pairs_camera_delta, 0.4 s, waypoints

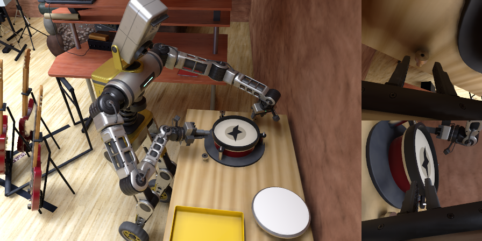R 119 65 1359, 92 3 39, 28 -74 -62, 13. L 409 -26 1544, -9 40 91, -96 21 -19, 44. Base. Camera 1060, -3 -75 -66

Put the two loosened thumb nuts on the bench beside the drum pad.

R: position x=-5 y=-4 z=+44 rotation rx=-0.6 ry=+19.6 rz=-4.3 | L: position x=+0 y=+0 z=+0 rotation rx=-0.2 ry=+0.0 rz=-0.1 | base forward=+0 left=+0 turn_left=+0.0
